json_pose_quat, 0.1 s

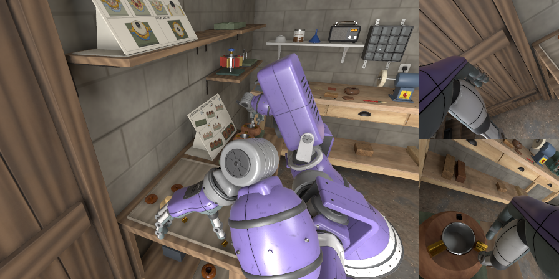R 268 -711 958, -2 -2 -100, -65 -76 3, 12, tips 15 28 124, 15 66 125, 6 43 74, -10 41 66. L 370 350 1202, 0 0 -100, -100 0 0, 96, tips 15 12 123, 21 -106 124, 4 -106 125, -13 -107 122. Base. Camera 258 654 1592, 20 -85 -49, -98 -22 -2
{"right": {"position": [0.268, -0.711, 0.958], "rotation": [0.014, 0.938, -0.347, -0.006], "gripper": 0.012, "thumb": [0.015, 0.028, 0.124], "index": [0.015, 0.066, 0.125], "middle": [0.006, 0.043, 0.074], "ring": [-0.010, 0.041, 0.066]}, "left": {"position": [0.370, 0.350, 1.202], "rotation": [0.000, 0.707, -0.707, 0.000], "gripper": 0.096, "thumb": [0.015, 0.012, 0.123], "index": [0.021, -0.106, 0.124], "middle": [0.004, -0.106, 0.125], "ring": [-0.013, -0.107, 0.122]}, "base": [0.000, 0.000, 0.000]}

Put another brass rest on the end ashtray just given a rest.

{"right": {"position": [0.275, -0.697, 0.965], "rotation": [0.014, 0.948, -0.317, -0.008], "gripper": 0.018, "thumb": [0.015, 0.024, 0.124], "index": [0.015, 0.070, 0.125]}}
